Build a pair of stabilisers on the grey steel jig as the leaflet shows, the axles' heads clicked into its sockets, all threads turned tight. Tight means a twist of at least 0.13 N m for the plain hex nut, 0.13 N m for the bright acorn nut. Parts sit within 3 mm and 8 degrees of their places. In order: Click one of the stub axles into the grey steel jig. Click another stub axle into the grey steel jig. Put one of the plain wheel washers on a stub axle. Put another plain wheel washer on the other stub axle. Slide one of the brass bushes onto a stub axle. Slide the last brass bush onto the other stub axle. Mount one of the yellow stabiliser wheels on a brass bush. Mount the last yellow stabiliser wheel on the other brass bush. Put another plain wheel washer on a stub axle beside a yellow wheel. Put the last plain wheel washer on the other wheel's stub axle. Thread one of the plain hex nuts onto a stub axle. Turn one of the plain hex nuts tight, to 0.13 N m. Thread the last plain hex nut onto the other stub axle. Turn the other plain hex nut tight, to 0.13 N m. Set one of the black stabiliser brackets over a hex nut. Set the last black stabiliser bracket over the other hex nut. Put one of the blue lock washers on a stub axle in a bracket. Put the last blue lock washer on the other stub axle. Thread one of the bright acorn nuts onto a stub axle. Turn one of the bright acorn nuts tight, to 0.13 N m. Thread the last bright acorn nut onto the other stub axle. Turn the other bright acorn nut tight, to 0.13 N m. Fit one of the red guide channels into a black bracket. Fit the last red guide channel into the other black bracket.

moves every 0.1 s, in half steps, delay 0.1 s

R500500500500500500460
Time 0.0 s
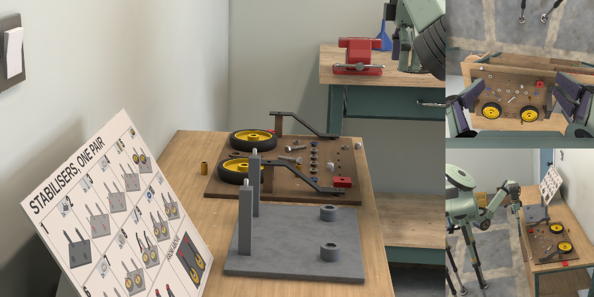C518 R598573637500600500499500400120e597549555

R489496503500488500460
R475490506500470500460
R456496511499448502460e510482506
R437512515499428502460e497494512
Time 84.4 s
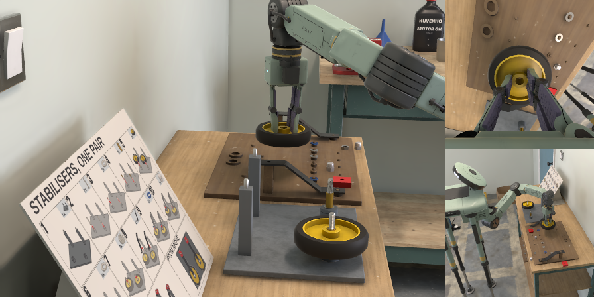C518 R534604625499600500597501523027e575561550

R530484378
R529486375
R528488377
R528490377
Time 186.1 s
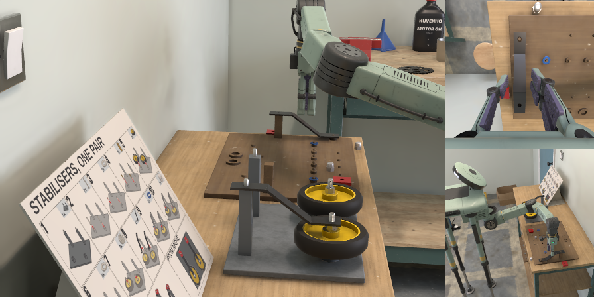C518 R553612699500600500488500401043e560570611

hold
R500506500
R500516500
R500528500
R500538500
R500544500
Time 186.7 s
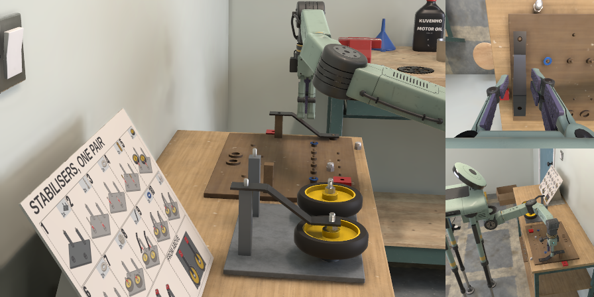C518 R553615699500600500488500401043e559572611

R498542499
R498528499
R500514500501498498460
R500506500501500498460
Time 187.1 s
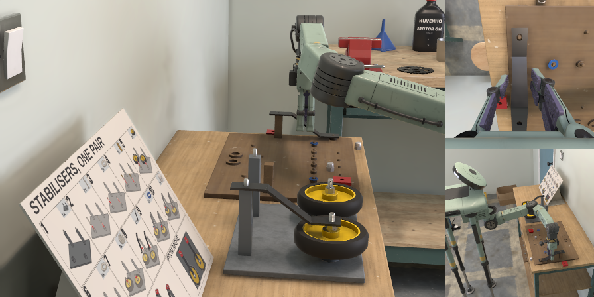C518 R553623699500600500488500401043e558576610

R500502500500500500460
hold
hold
hold
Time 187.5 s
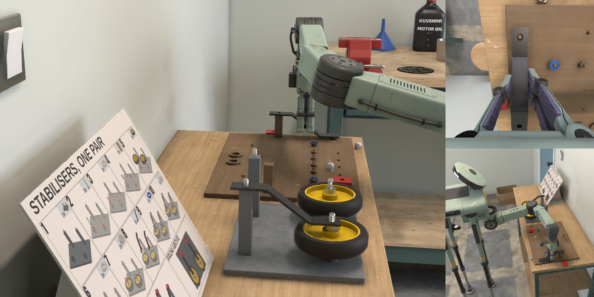C518 R553624699500600500488500401027e558576610

hold
hold
R500498500
R500490500
R500480496
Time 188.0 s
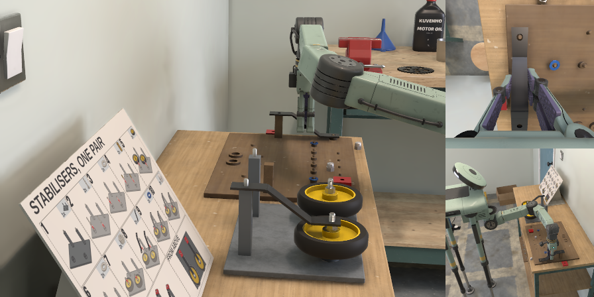C518 R553624699500600500488500401027e558576610

R495464474
R489452444
R483450412
R480458391
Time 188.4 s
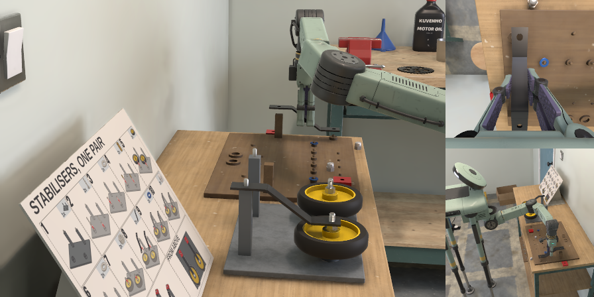C518 R552617693500600500488500401027e558573605

R477466380
R476470378
R478474379
R476476378e528484388
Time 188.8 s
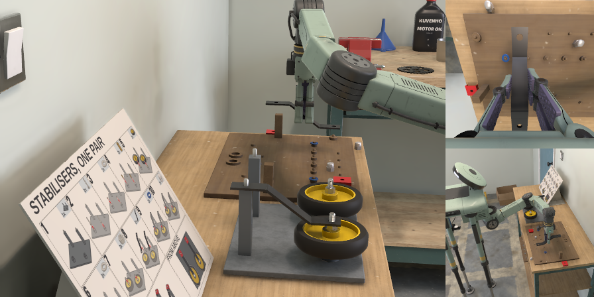C518 R548610669500600501488501401027e559571582

R477480376e540476388
R478480379e543486395
R476482375e544502401
R477484376e547504407
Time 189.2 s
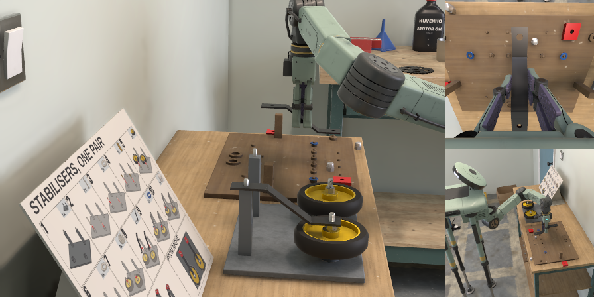C518 R544605643500600501488500401027e567568559

R477484376e562486409
R477484376e565486416
R476488378e560502424
R475490377e569488432
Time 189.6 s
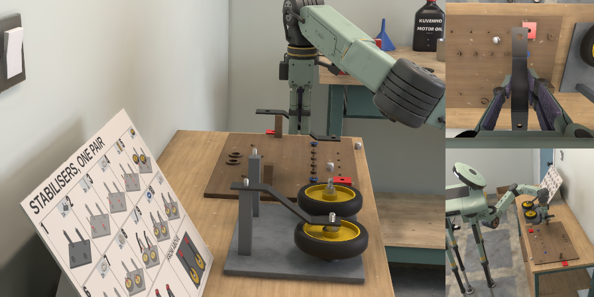C518 R540602617500600500488500401027e580567540

R476492378e570488439
R477492376499500502500e561504446
R476496375e554516451
R477502380e556498462
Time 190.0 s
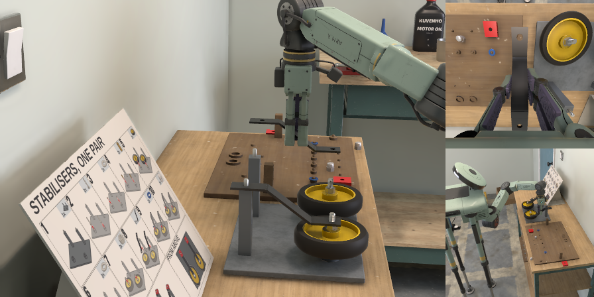C518 R536600590500600500488500401027e594567526

R480510394e550490472
R484514418e534502479
R490516452e517508487
R496512484
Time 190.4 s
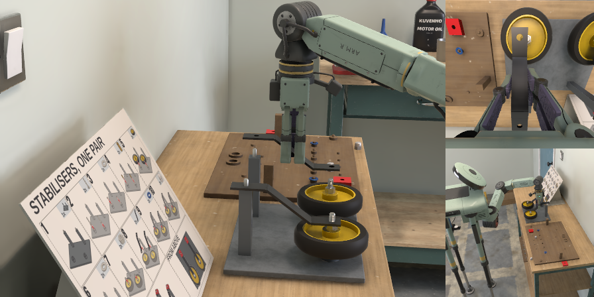C518 R532602568500600500488500401027e604567520

hold
R501500503
hold
hold
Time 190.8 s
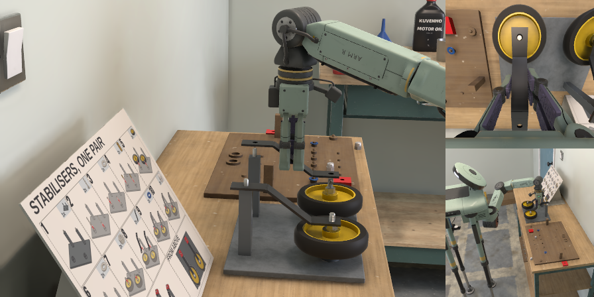C518 R532604566500600500488500401027e605568519

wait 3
R500504500
R499510502498502499500
R500512500
R500512500
